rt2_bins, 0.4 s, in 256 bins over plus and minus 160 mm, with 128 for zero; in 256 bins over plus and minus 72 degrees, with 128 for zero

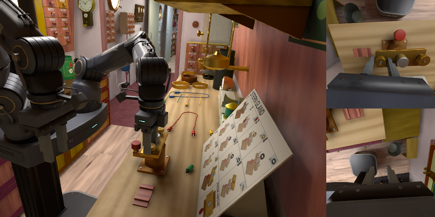R 372 -315 155, -1 0 -100, 6 -100 0, 33. L 532 -131 107, 0 0 -100, -2 100 0, 36. Base. Camera 750 -629 453, -32 87 -38, 93 36 4

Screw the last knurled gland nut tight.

0 128 128 128 128 128 128 178 123 131 157 128 128 132 172 128 128 128
